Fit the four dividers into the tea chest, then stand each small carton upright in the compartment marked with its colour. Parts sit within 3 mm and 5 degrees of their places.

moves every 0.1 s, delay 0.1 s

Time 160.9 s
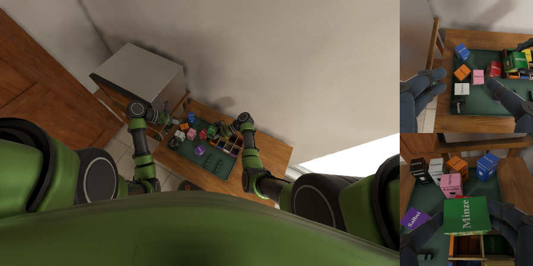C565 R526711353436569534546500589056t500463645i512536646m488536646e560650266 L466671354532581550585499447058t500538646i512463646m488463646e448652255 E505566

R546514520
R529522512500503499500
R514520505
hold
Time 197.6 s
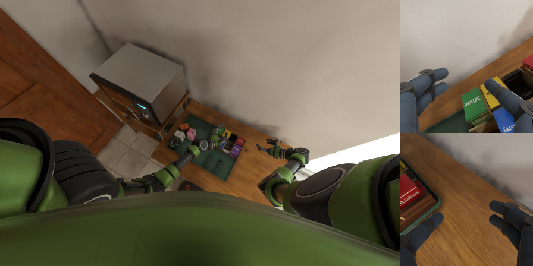C565 R611726334476569568594499533066t500458645i512541646m488541646e577649258 L541709353554526580553563444052t500535645i512466647m488466646e450652257 E505566

L499488511531522521500
L499490509530522521500
L497493508529522522500
L496495506528522522500
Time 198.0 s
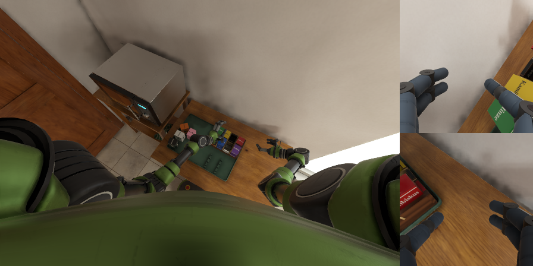C565 R611726334476569568594499533066t500458645i512541646m488541646e577649258 L542705356569513572524589461052t500535645i512466647m488466646e451652259 E505566

L494498505527523523500
L493500504526523524500
L491503504525523525500
L488506503525523526500
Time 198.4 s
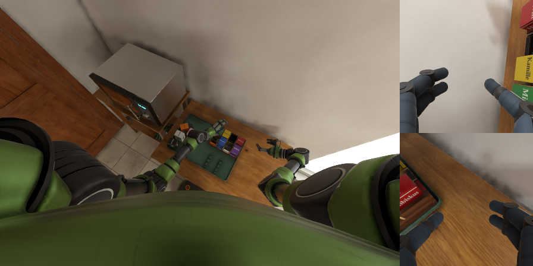C565 R611726334476569568594499533066t500458645i512541646m488541646e577649258 L541704358582512556494599487053t500535645i512466647m488466646e452652261 E505566

L485509504524524526500
L482511504522524527500
L479513504521524528500
L475515504520524529500
